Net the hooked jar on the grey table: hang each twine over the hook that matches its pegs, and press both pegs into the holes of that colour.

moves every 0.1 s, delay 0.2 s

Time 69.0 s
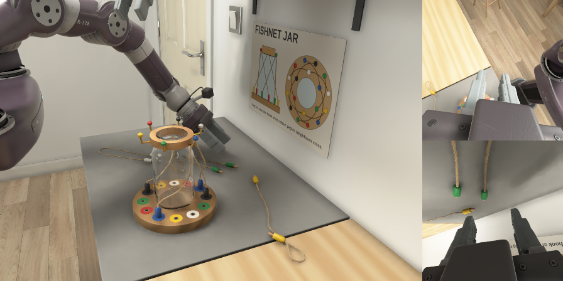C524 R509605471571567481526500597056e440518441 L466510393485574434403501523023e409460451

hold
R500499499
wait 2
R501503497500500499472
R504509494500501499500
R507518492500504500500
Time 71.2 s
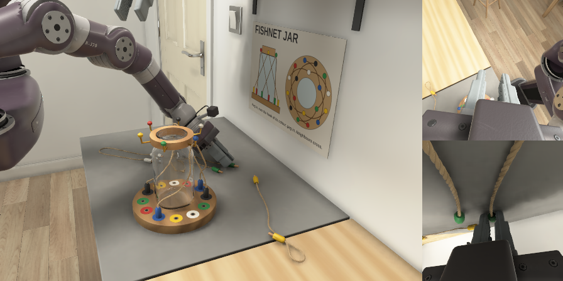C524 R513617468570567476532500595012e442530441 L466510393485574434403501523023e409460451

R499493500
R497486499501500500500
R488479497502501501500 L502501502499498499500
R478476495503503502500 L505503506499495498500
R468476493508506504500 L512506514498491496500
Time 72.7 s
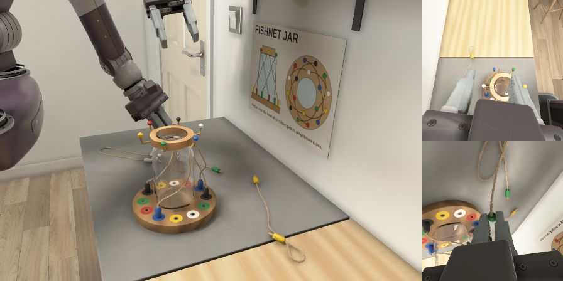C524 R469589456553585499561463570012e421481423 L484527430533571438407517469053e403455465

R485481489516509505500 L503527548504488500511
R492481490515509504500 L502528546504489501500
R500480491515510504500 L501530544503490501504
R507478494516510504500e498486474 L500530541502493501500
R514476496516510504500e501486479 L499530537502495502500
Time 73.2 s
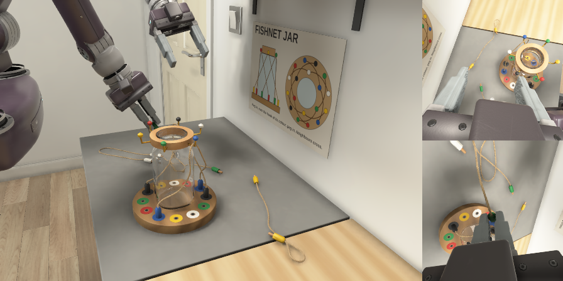C524 R463578450547587516575451545012e415472405 L486542455545574451415519450078e406457473

R521474498516510504500e505486483 L500531531
R527472500515510505500 L500533526500500501500
R530469503515509506500 L502534520499503501500
R532467505515508507500 L502535515498505502500
R529467507513506507500 L501530509497506502500
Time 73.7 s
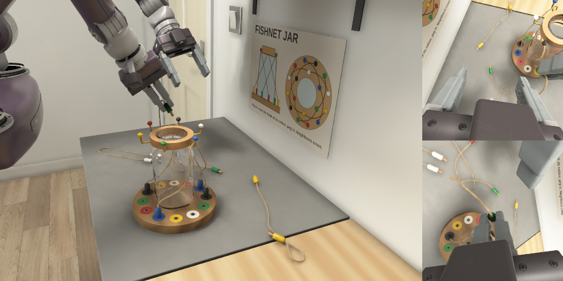C524 R475564450543584533585450516012e419463398 L487560472544576452416516449078e415467483

R524469508511504506500 L500526504497506502500
R520469510511503505500 L499525502498506501500
R518463511514502508500 L498530500497508501500
R515456509514502510500 L496534497496510502500
R508458505512502511500 L496534497496510502500
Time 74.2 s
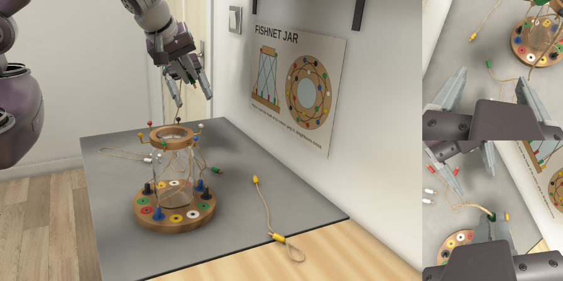C524 R489544455533579552593463497012e427452397 L487578474533574441408510461078e425481491

R502464503510501511500 L495529497497509502500
R499476501506500508500 L495519498498506501500
R498486500503500504500 L496510499499503501500
R495485499504500505500 L496512499499503501500
R491478497505501508500 L494519498499505502500
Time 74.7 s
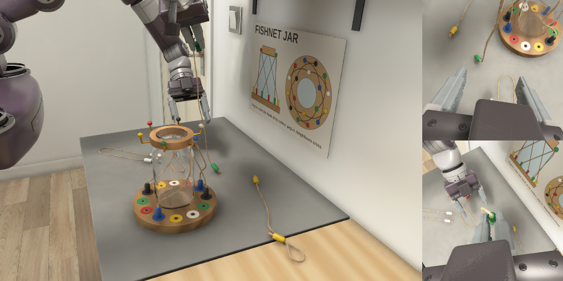C524 R490531456522576561597478492012e425450392 L485590474523572434404505473078e431494494

R487473494505501511500 L492525498498506502500
R484472492505501513500 L491526498498507502500
R486477492504501511500 L492521499499505502500
R490485494502500507500 L494513499500503501500
R494493497 L497505499
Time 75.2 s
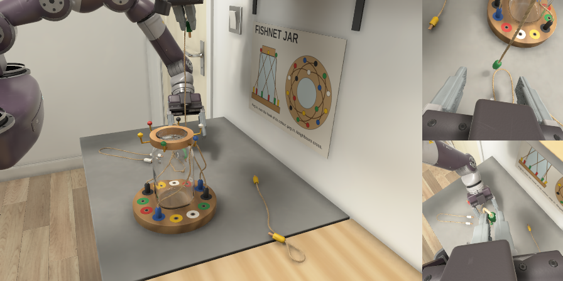C524 R484519452511574566599497488012e420448387 L482602473513570430402501483078e435507496

R497498499500500501500
L499499500500500500500
hold
hold
hold
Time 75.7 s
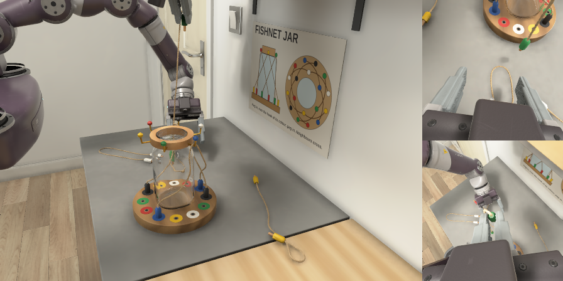C524 R483517452508574566599500488012e420447387 L481603473512570430401500484078e435508497

hold
hold
hold
hold
hold
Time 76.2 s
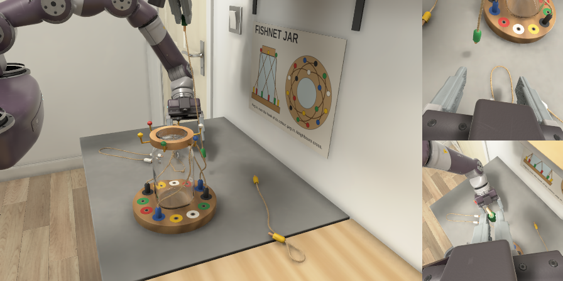C524 R483517452508574566599500488012e420447387 L481603473512570430401500484078e435508497

hold
hold
hold
hold
hold
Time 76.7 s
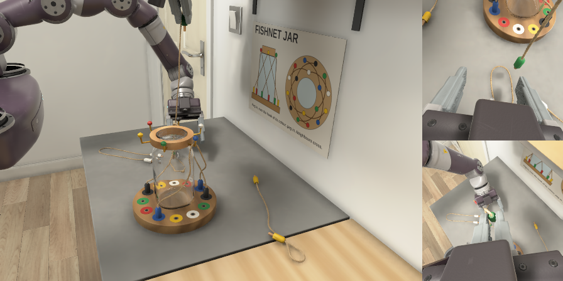C524 R483517452508574566599500488012e420447387 L481603473512570430401500484078e435508497

hold
hold
hold
hold
hold
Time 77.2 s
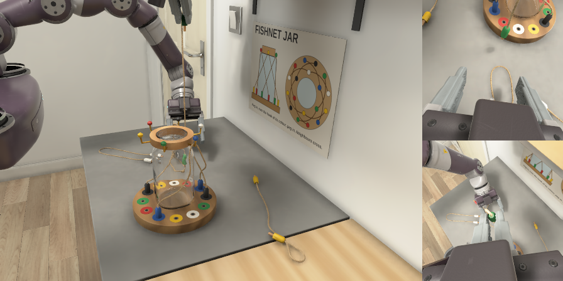C524 R483517452508574566599500488012e420447387 L481603473512570430401500484078e435508497

hold
hold
hold
hold
hold
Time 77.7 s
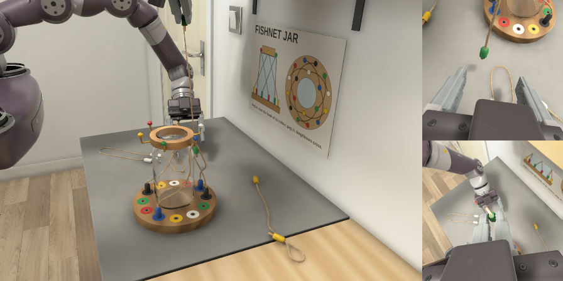C524 R483517452508574566599500488012e420447387 L481603473512570430401500484078e435508497

hold
hold
hold
hold
hold
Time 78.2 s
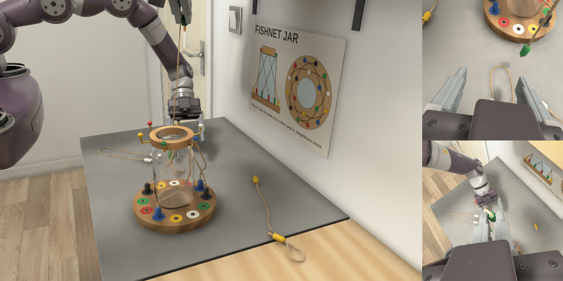C524 R483517452508574566599500488012e420447387 L481603473512570430401500484078e435508497

hold
hold
hold
hold
hold
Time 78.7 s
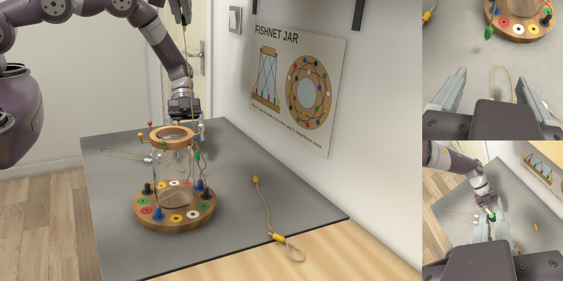C524 R483517452508574566599500488012e420447387 L481603473512570430401500484078e435508497

hold
hold
hold
hold
hold
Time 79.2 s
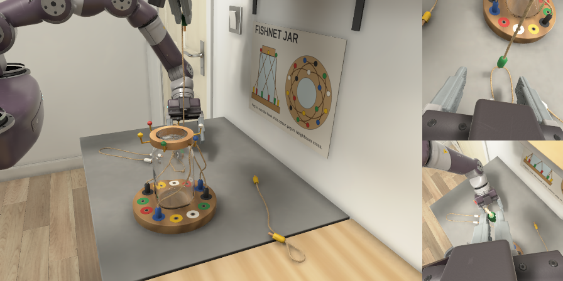C524 R483517452508574566599500488012e420447387 L481603473512570430401500484078e435508497

hold
hold
hold
hold
hold
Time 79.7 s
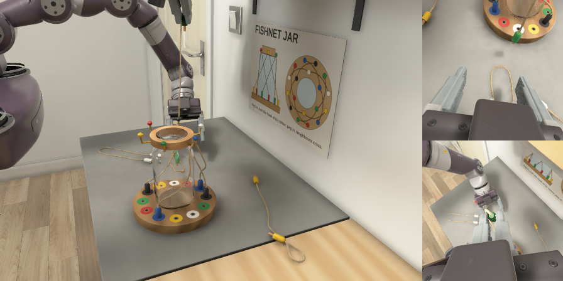C524 R483517452508574566599500488012e420447387 L481603473512570430401500484078e435508497

hold
hold
hold
hold
hold
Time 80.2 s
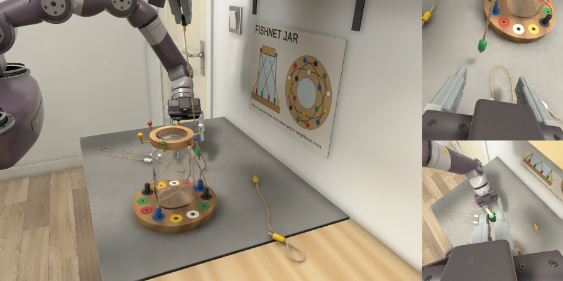C524 R483517452508574566599500488012e420447387 L481603473512570430401500484078e435508497

hold
hold
hold
hold
hold
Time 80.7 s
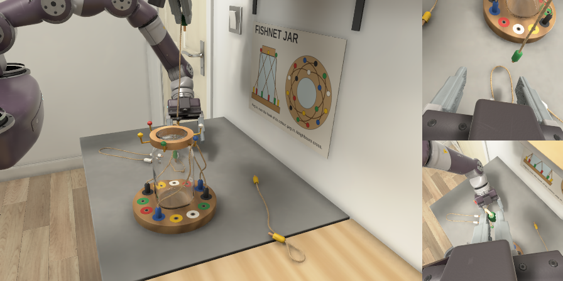C524 R483517452508574566599500488012e420447387 L481603473512570430401500484078e435508497

hold
hold
hold
hold
hold
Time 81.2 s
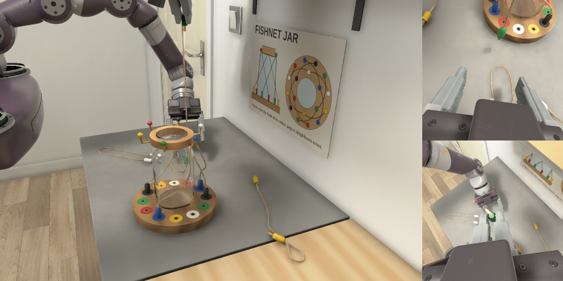C524 R483517452508574566599500488012e420447387 L481603473512570430401500484078e435508497

hold
hold
hold
hold
hold
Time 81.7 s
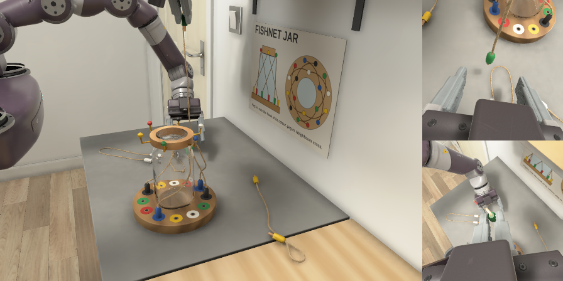C524 R483517452508574566599500488012e420447387 L481603473512570430401500484078e435508497

hold
hold
hold
hold
hold
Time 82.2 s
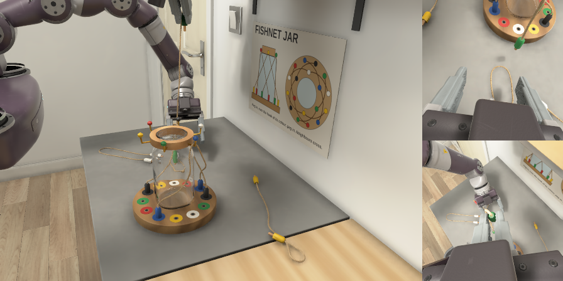C524 R483517452508574566599500488012e420447387 L481603473512570430401500484078e435508497

hold
hold
hold
hold
hold
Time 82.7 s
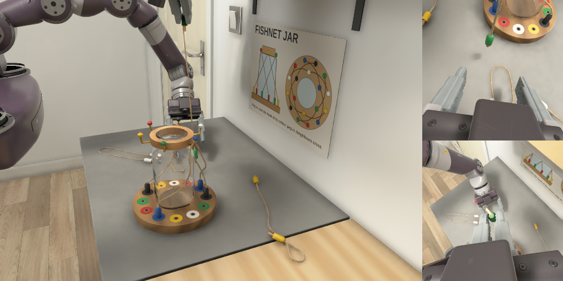C524 R483517452508574566599500488012e420447387 L481603473512570430401500484078e435508497

hold
hold
hold
hold
hold
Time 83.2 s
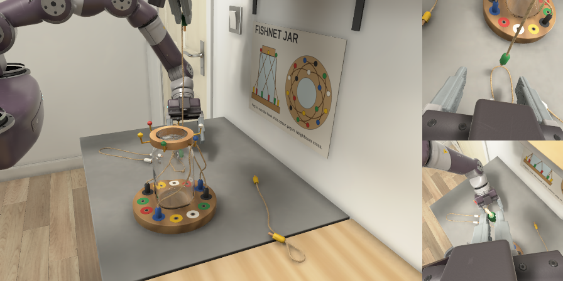C524 R483517452508574566599500488012e420447387 L481603473512570430401500484078e435508497

hold
hold
hold
hold
hold
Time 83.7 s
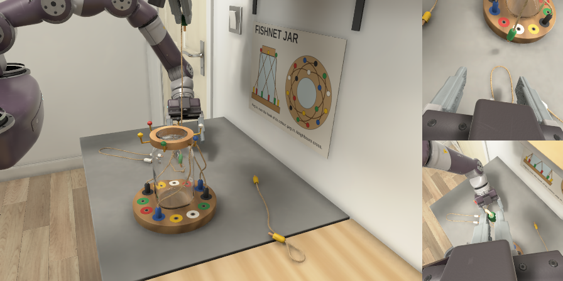C524 R483517452508574566599500488012e420447387 L481603473512570430401500484078e435508497

hold
hold
hold
hold
hold
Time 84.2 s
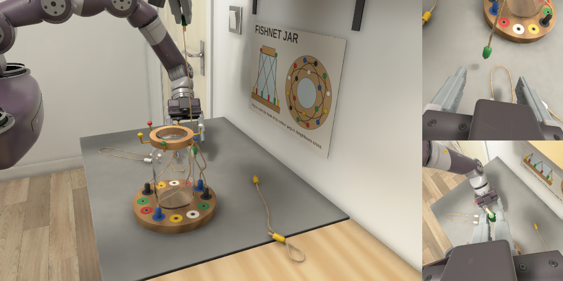C524 R483517452508574566599500488012e420447387 L481603473512570430401500484078e435508497

hold
hold
hold
hold
hold
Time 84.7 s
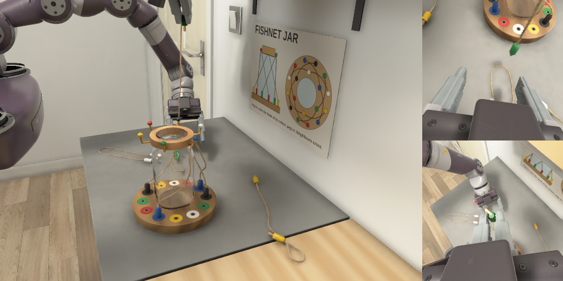C524 R483517452508574566599500488012e420447387 L481603473512570430401500484078e435508497

hold
hold
hold
hold
hold
